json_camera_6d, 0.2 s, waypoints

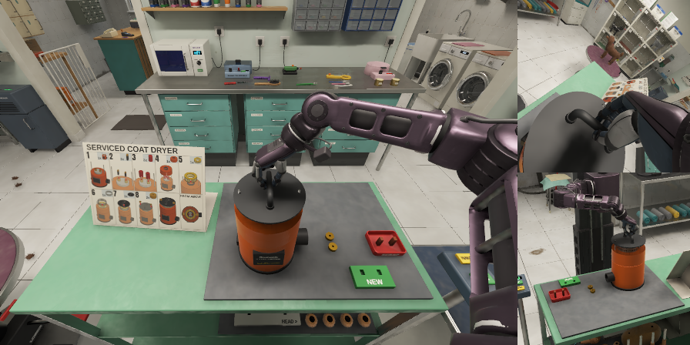R 26 24 496, 3 75 67, -100 1 3, 9, tips 13 29 104, 21 50 106, 5 51 105, -9 36 47, -18 35 43. Base. Camera 653, 0 -75 -66
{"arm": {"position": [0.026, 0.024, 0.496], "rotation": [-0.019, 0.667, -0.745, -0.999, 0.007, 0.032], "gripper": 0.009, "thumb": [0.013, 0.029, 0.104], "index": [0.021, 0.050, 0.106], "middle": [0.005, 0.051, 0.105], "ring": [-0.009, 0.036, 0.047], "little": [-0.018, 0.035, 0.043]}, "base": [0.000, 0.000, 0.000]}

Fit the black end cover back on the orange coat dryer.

{"arm": {"position": [0.026, 0.020, 0.491], "rotation": [-0.019, 0.667, -0.745, -0.999, 0.006, 0.032], "gripper": 0.000, "thumb": [0.016, 0.045, 0.098], "index": [0.019, 0.040, 0.102], "middle": [0.005, 0.043, 0.101], "ring": [-0.009, 0.036, 0.047], "little": [-0.018, 0.034, 0.044]}, "base": [0.000, 0.000, 0.000]}
